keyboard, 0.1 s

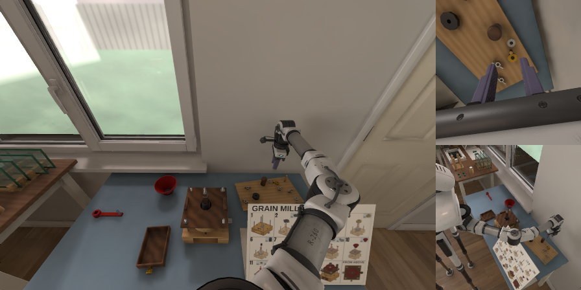R 301 565 586, -1 100 0, 18 0 98, 35. Base. Camera 721, 0 60 80, 100 0 0

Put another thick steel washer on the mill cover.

> d1 f22
